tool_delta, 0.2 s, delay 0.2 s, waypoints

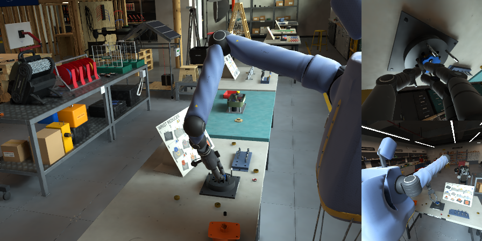R 149 783 1409, 39 85 36, -10 -35 93, 1, tips 0 -12 177, 15 14 179, -15 8 177. Base. Camera 871, -2 33 94, 100 5 0

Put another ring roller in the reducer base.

R502498504501500500499t500504498i500495498m500500501 B500500500
